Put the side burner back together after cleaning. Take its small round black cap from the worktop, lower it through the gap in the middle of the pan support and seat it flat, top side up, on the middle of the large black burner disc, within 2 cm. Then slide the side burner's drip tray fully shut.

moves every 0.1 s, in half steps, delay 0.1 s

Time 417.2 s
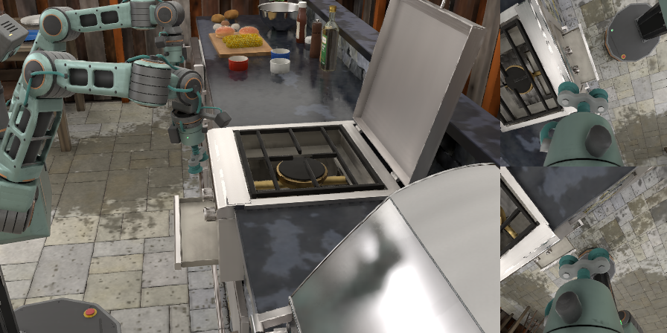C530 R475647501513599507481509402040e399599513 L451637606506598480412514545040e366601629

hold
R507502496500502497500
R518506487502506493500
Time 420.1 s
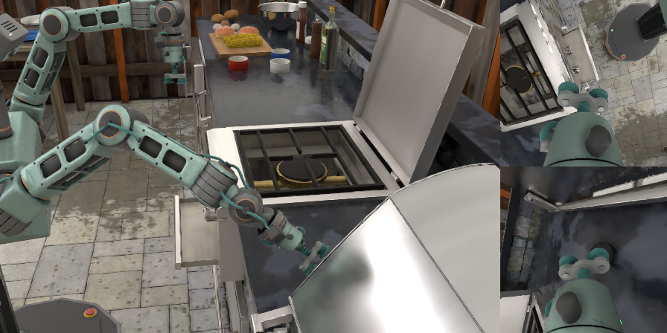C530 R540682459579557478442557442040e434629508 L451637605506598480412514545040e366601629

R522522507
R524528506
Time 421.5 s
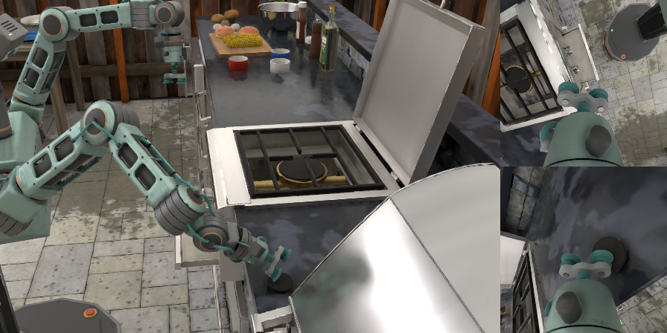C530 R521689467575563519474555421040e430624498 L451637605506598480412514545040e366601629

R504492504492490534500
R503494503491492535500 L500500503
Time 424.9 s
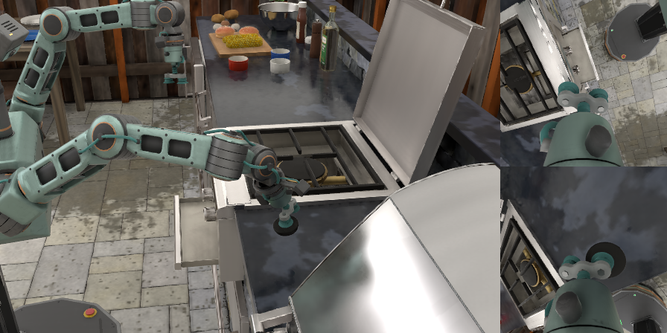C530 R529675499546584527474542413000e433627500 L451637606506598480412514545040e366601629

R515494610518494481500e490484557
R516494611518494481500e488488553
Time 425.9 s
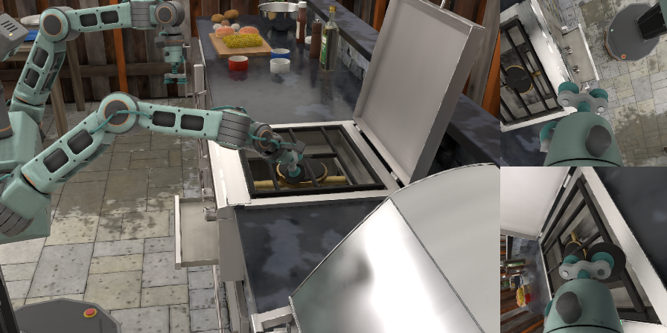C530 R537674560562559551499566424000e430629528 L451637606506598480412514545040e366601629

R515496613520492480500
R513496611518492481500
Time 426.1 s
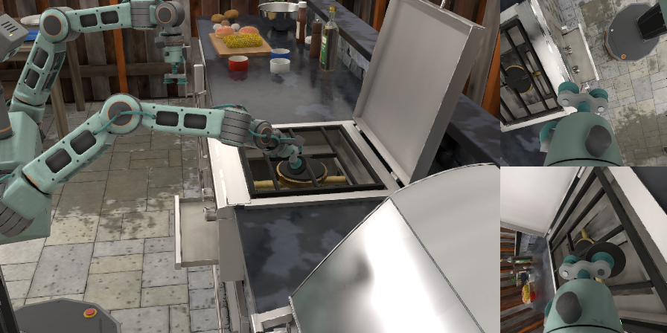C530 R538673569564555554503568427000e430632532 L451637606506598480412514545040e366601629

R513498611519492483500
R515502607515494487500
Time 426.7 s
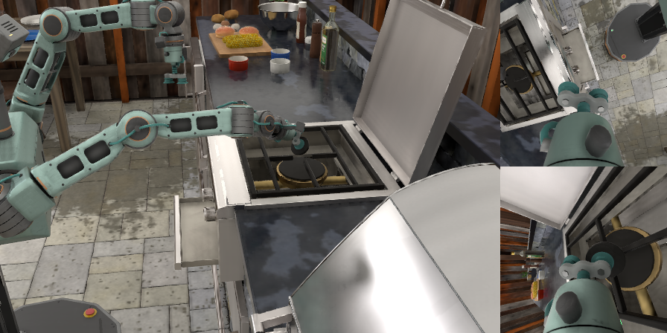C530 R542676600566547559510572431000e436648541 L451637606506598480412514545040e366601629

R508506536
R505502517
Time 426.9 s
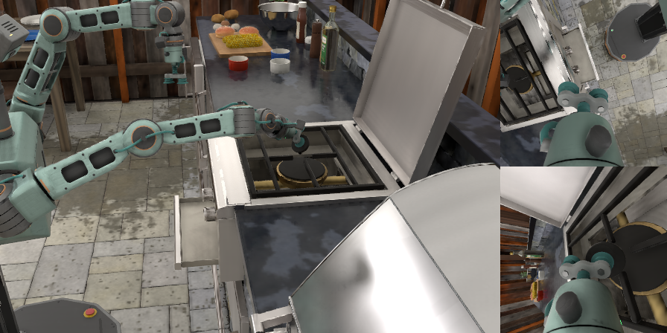C530 R543677604566547559510572431000e437653541 L451637606506598480412514545040e366601629

hold
R501498501507496496500
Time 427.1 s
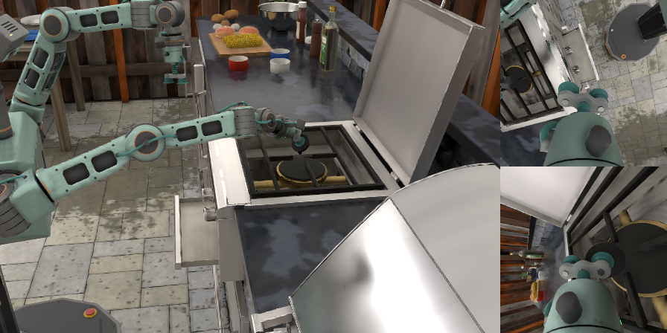C530 R543677604566546559510572432000e438654541 L451637606506598480412514545040e366601629

hold
R503498500
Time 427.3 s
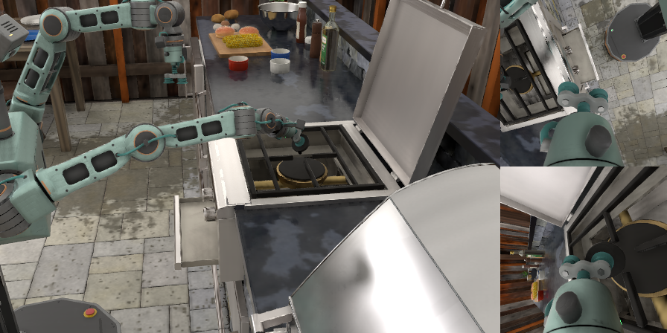C530 R542677604566546560511572432000e438654541 L451637606506598480412514545040e366601629

R503500500507498496500
R505504503507500496500
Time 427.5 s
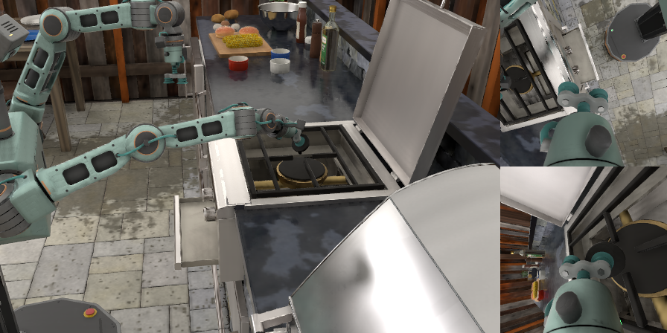C530 R543677604566545560511573432000e438654541 L451637606506598480412514545040e366601629

R508510506507502496500
R511518506507506496500
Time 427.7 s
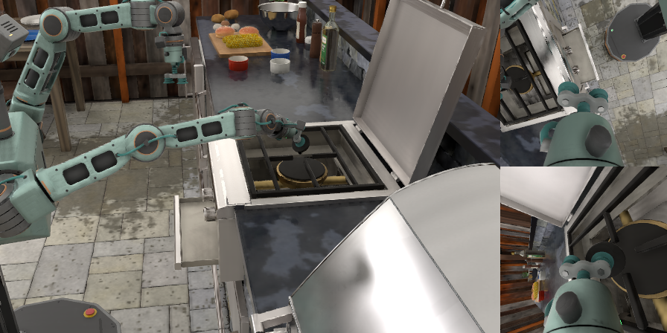C530 R543678605567545559510573432000e438655541 L451637606506598480412514545040e366601629

R511520506507508496500
R510522505506508498500
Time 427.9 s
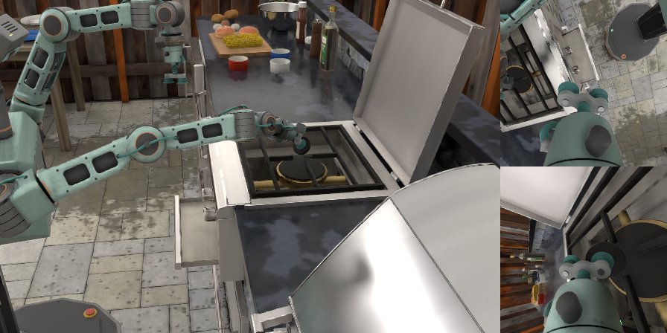C530 R544680605569545557508573432000e438656543 L451637606506598480412514545040e366601629

R507524505506508498500
R504526502
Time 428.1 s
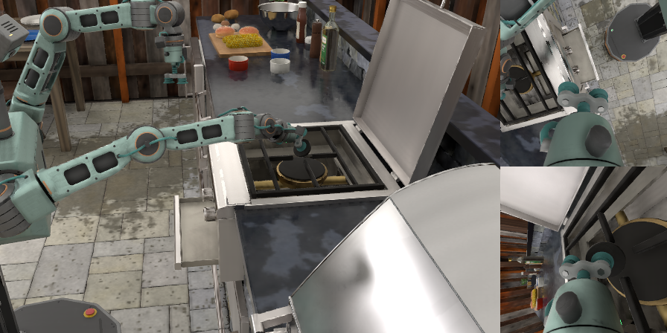C530 R545683605571546554505573432000e437657544 L451637606506598480412514545040e366601629

R503526500506502495500
R501524499
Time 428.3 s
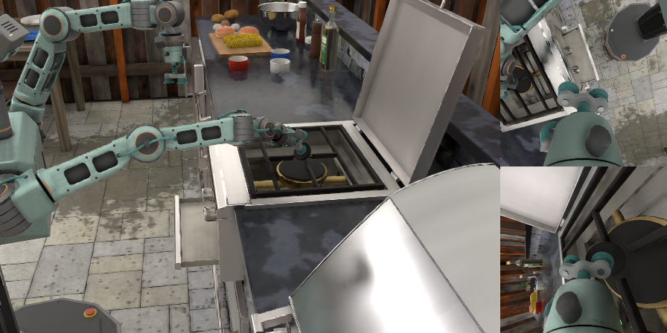C530 R545686605571545553504573432000e436657546 L451637606506598480412514545040e366601629

R501522499504498496500
R501518499
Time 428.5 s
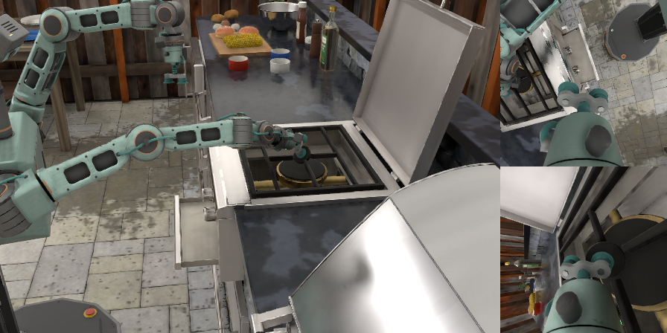C530 R545688605572545553504573432000e436657546 L451637606506598480412514545040e366601629

R500516500
R500514500
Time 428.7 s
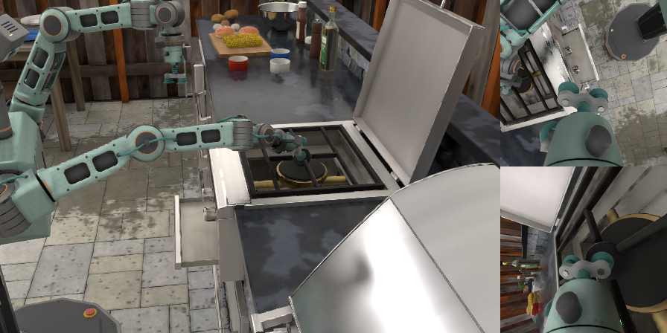C530 R545691605572545553504573432000e436657547 L451637606506598480412514545040e366601629

R500510500
R501508501
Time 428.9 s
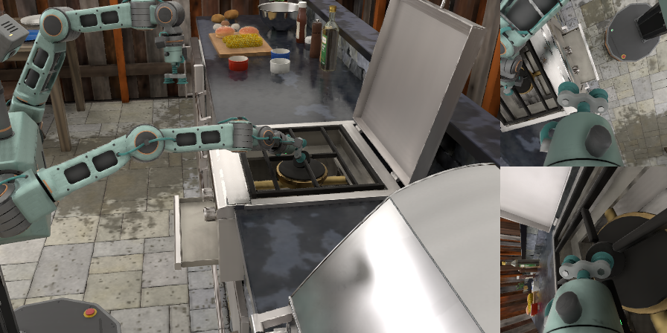C530 R545692605572546553504573432000e436657547 L451637606506598480412514545040e366601629

R501506501
hold
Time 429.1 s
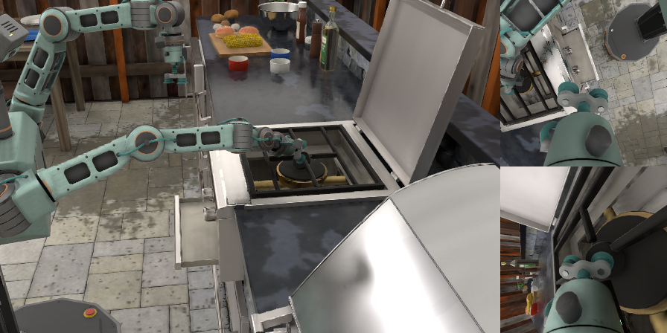C530 R545692605572545553504573432000e436658547 L451637606506598480412514545040e366601629

hold
hold
R504504502500500500530
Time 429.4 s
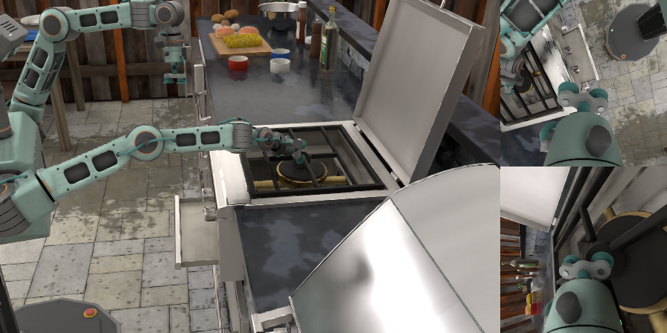C530 R544692605572546553504573432000e436658547 L451637606506598480412514545040e366601629

hold
hold
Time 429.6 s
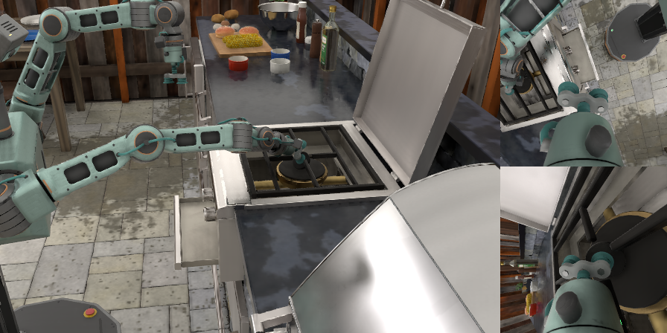C530 R544692605571548551503571430000e436659547 L451637606506598480412514545040e366601629

R501502501507498496500
hold
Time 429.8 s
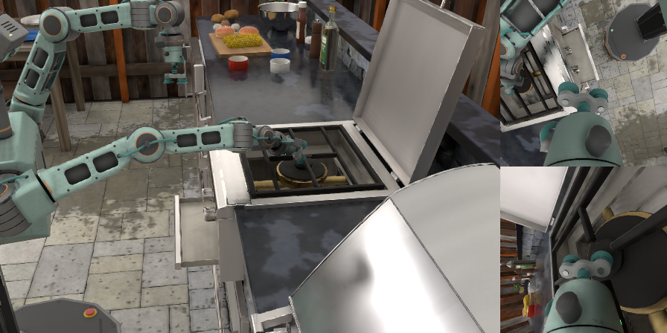C530 R545692605571547552503572431040e436658547 L451637606506598480412514545040e366601629

R500500500
hold
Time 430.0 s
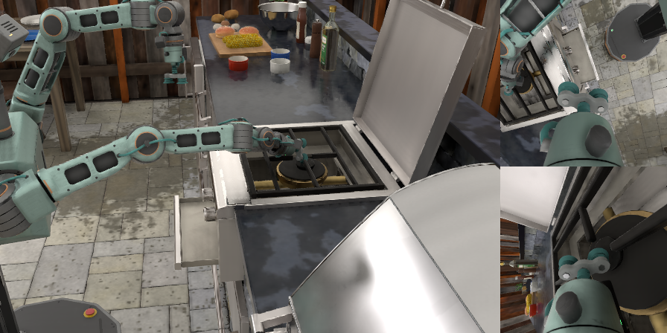C530 R545692605572546553504573432040e436658547 L451637606506598480412514545040e366601629

hold
R501490499 L496516493496494498500
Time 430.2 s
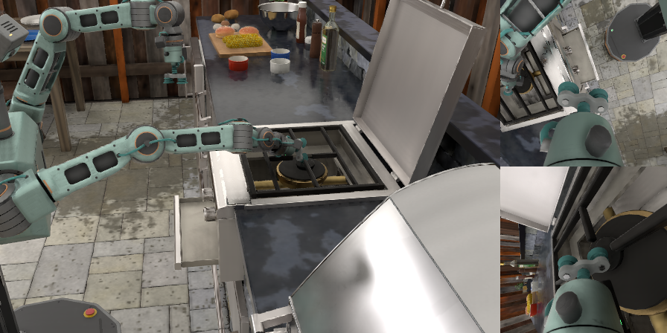C530 R545692605572546553504573432040e436658547 L451637606506598480412514545040e366601629

R501474499 L494536484490486498500
R497446497 L490558477486478496500
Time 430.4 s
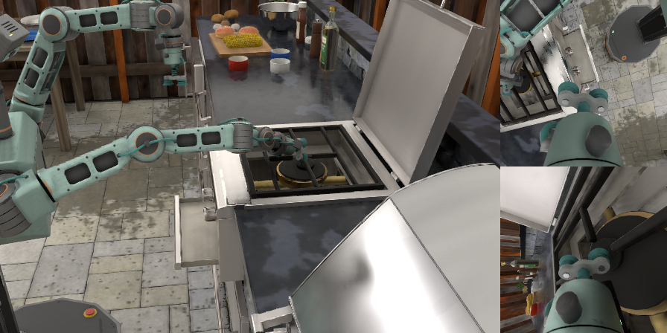C530 R545689605572545553504573432040e436658546 L450642603508597476409517538040e365601630

R491426492 L488574471482472495500
R470420473499500501500 L486582467479468495500
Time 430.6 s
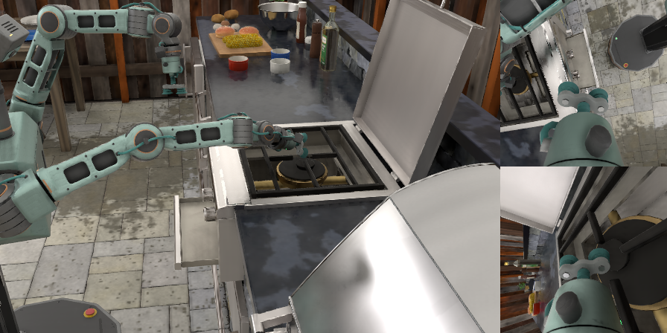C530 R544683604572545553504573432040e435654546 L449648601511595472407520530040e363600634

R448430450497500505500 L485584465476468494500
R432442435495500507500e429376502 L485584465476468494500
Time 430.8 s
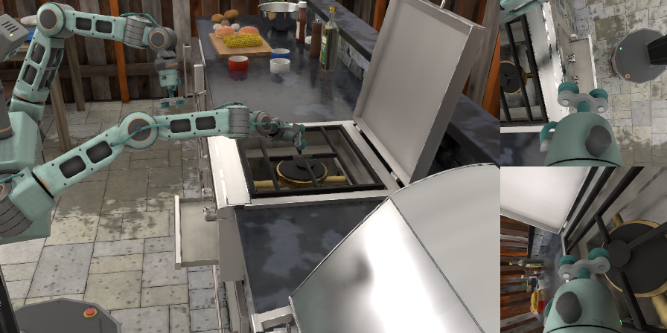C530 R539676600571547553503573431040e429642547 L448657597517592466404524517040e362600639

R425454428494500508500e429382480 L485584465479466495500
R422462427494500508500e433390461 L487584464479468495500
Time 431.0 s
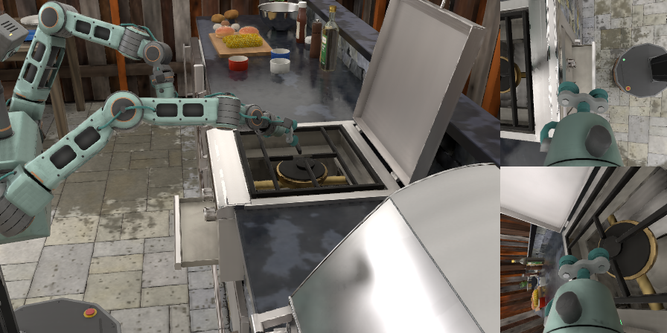C530 R532670592570549552502571430040e422630546 L446666594523589461404526504040e362601643

R421464426494500508500e435400445 L487584464478468493500
R421464429494500508500e437412444 L488584465478468493500e517514519
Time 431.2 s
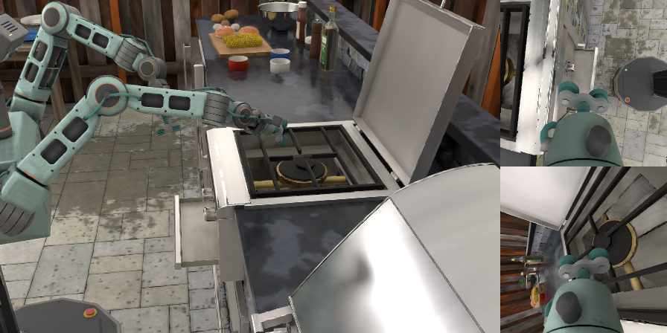C530 R521666583569552550499570428040e415619541 L445677589531584456405528487040e363603647

R422464433494498508500 L486584467479468495500e525514510
R437472444495498507500 L486584467479468495500e532518506
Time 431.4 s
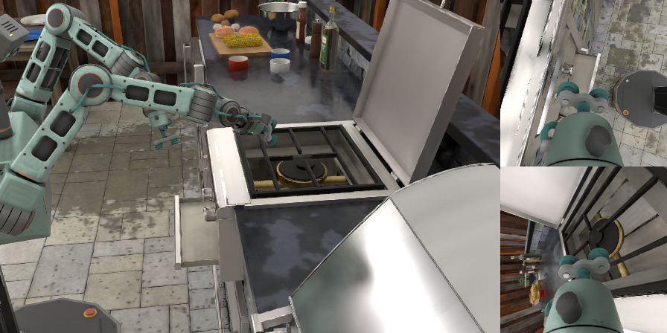C530 R513662576567555550498568427040e408611536 L443686585537580454408528474040e365605647

R454480458497500505500 L488584468478468493500e540524502
R477492477498500504500 L488584471478468493500
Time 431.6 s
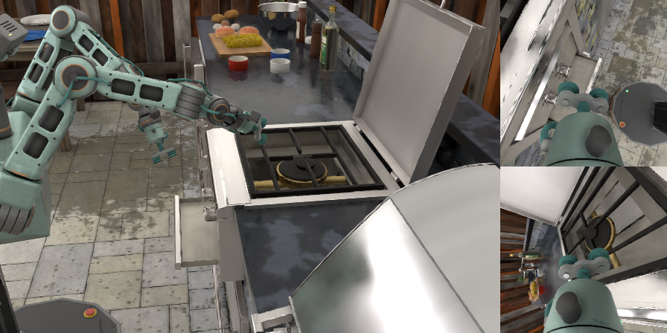C530 R509660572567556549497568426040e403607534 L442695582545576452412528461040e369607648

L486584472479468495500
L486586472478468496500
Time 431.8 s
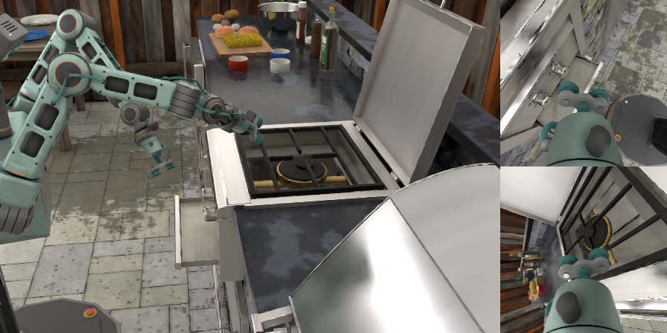C530 R509660572566556549497568426040e402606533 L440701580550572452416526452040e375610647

L486586472478468493500
L484586476478468493500
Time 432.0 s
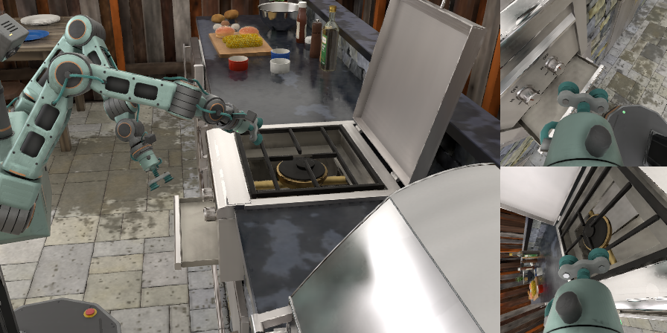C530 R509660572566557549497567426040e402606533 L439710577557568453423523441040e382615644

R500498500 L481588479479468495500
L481588482479468495500
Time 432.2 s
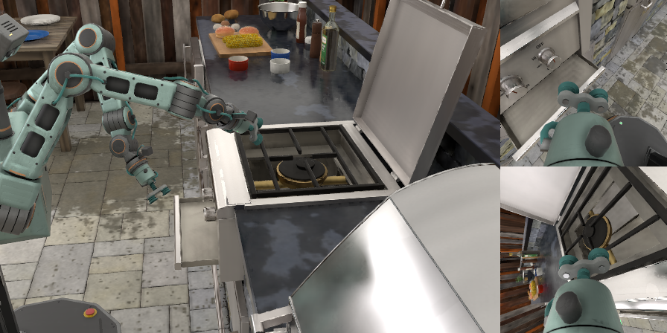C530 R509660572566557549497567426040e402606533 L437720575563563454431519431040e390621641

L480590486478468493500
L479588492478468493500
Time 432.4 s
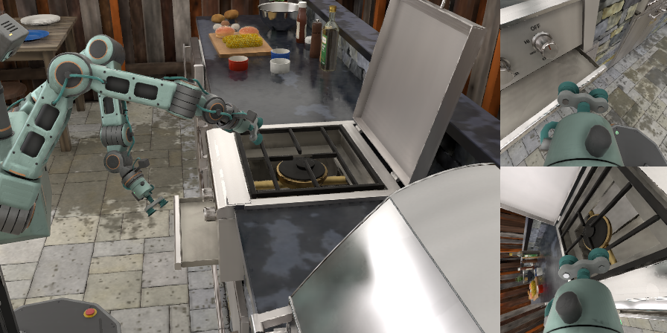C530 R509660572566557549497567426040e402606533 L435729573569558457439515422040e398630636

L480588496479468495500
L485588495478468496500e561634494
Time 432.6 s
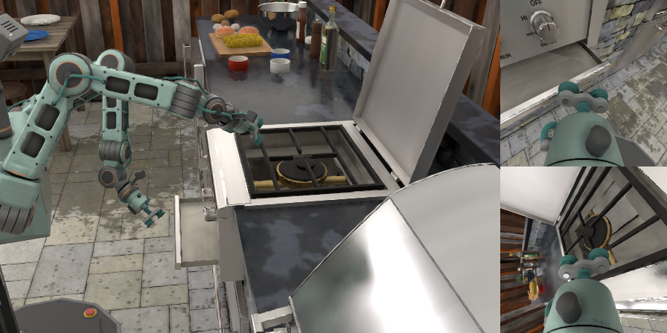C530 R509660572566557549497567426040e402606533 L433739573575554461449509414040e404641632

L497582497479468495500e550650526
L525570504485476495500e529600506
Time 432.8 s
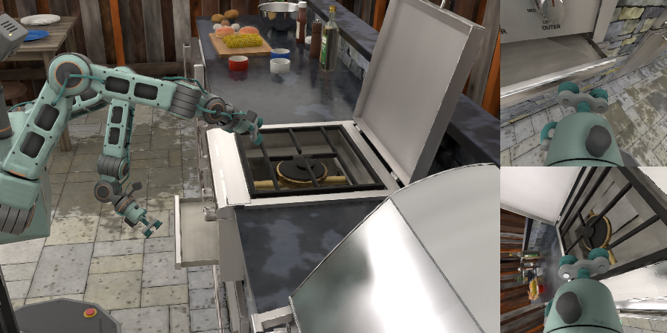C530 R509660572566557549497568426040e402606533 L432748572580549466460503409040e410657634

L555548510492486497500e511538485
L573524510e502504487
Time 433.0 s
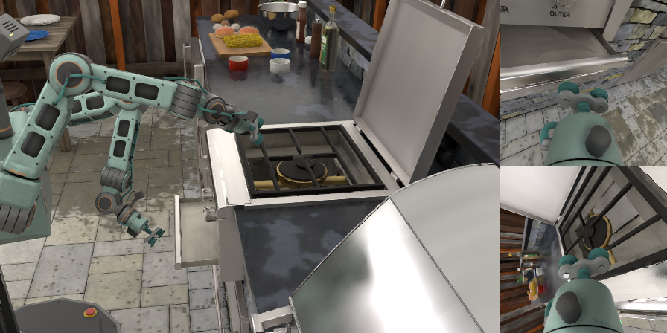C530 R509660572566557549497567426040e402607533 L438753574583547469465501406040e411662632

L580508509
L586500512
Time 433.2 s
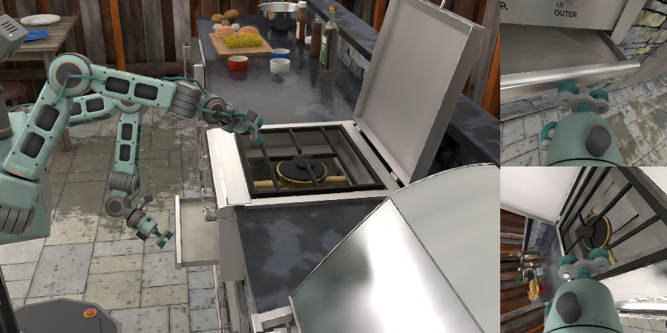C530 R509660572566557549497567426040e402606533 L448754575583547470466500406040e411661632

L584500513
L576500510e500498500
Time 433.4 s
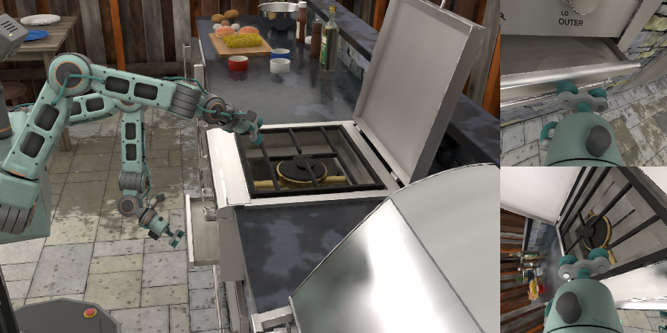C530 R509660572566557549497567426040e402606533 L455755576583547470466500406040e411661633

L567500510e500498497
L556500509e500500497
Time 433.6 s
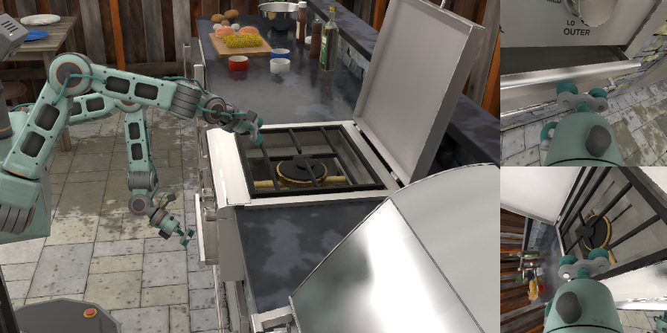C530 R509660572566557549497567426040e402606533 L462755577583547470465500406040e411661633

L544500507
L534500505
